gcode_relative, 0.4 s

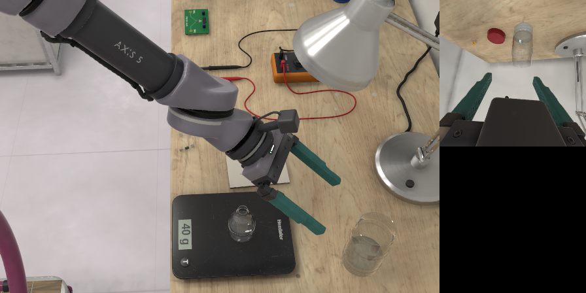R 124 -875 199, -34 -73 -59, 91 -42 -1, 80. Camera -262 -700 901, 58 -3 -82, -5 -100 0

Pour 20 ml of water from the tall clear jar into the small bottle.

G91 G1 X6.8 Y-42.4 Z-40.0 A4.4 B-2.3 C2.1 S80.0
